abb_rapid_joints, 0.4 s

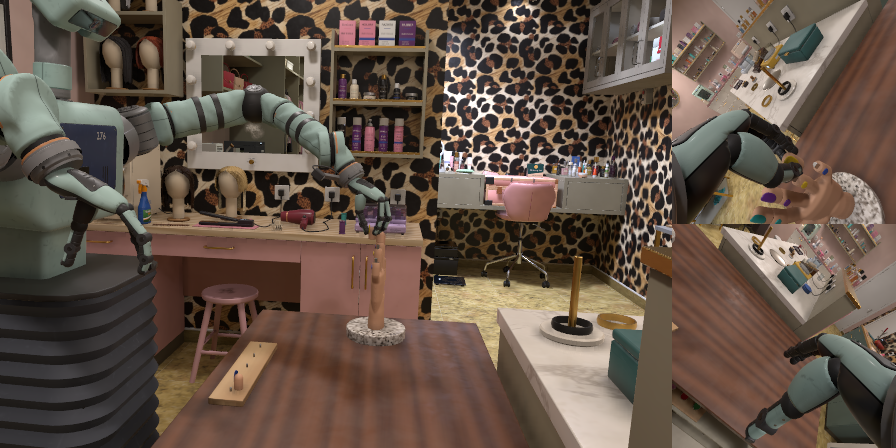R joints 13 147 -33 143 62 -14 83, 324 -366 291, 0 0 -100, 100 0 0, 81, tips 13 -10 103, 18 89 104, 3 90 105. L joints 102 58 -107 87 89 -37 56, 616 186 254, 6 -2 -100, -96 29 -7, 9, tips 13 -27 104, 20 -47 105, 5 -49 105. Torso joints 312. Base. Camera 669 -958 443, -11 98 -15, 99 12 3
T_ROB_R: MoveAbsJ [13.2,146.9,-33.4,143.3,62.1,-13.5,83.4], vmax, fine, tool0;
T_ROB_R: g_MoveTo 80.6;
T_ROB_R: Set_thumb [12.6,-10.3,103.3];
T_ROB_R: Set_index [17.8,89.0,104.3];
T_ROB_R: Set_middle [3.4,89.6,105.3];
T_ROB_L: MoveAbsJ [101.7,57.7,-107.4,87.0,88.7,-37.3,56.2], vmax, fine, tool0;
T_ROB_L: g_MoveTo 9.1;
T_ROB_L: Set_thumb [12.6,-26.6,104.2];
T_ROB_L: Set_index [19.8,-47.2,105.3];
T_ROB_L: Set_middle [5.3,-49.4,104.9];
Set_torso [312.0];
Set_base [0.0,0.0,0.0];

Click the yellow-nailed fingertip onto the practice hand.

T_ROB_R: MoveAbsJ [13.3,147.0,-33.5,143.3,62.0,-13.5,83.3], vmax, fine, tool0;
T_ROB_L: MoveAbsJ [99.8,58.5,-106.1,81.9,96.6,-35.6,42.9], vmax, fine, tool0;
T_ROB_L: g_MoveTo 0.0;
T_ROB_L: Set_thumb [13.8,-39.0,100.4];
T_ROB_L: Set_index [18.6,-40.2,102.6];
T_ROB_L: Set_middle [5.0,-43.5,102.6];
Set_base [0.0,-0.2,0.0];
